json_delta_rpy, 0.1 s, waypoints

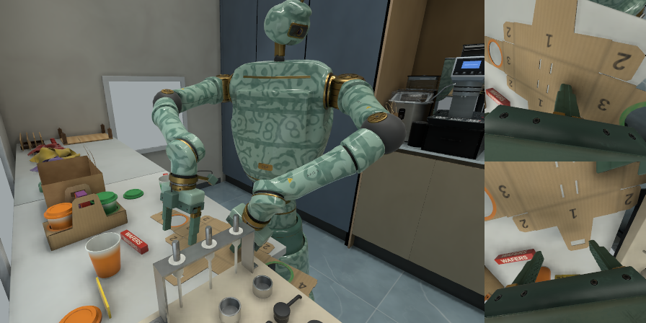R 578 -45 86, 18 -3 -98, 13 99 -1, 88. L 480 63 17, -6 -47 -88, 12 87 -47, 0. Base. Camera 967 355 456, -83 -46 -32, -49 87 1

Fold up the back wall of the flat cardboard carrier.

{"right": {"position": {"x": 0.6, "y": -0.1, "z": -0.3}}, "left": {"position": {"x": 0.0, "y": -0.1, "z": 0.1}}, "base": {"forward": 0.1, "left": -0.3, "turn_left": 0.0}}
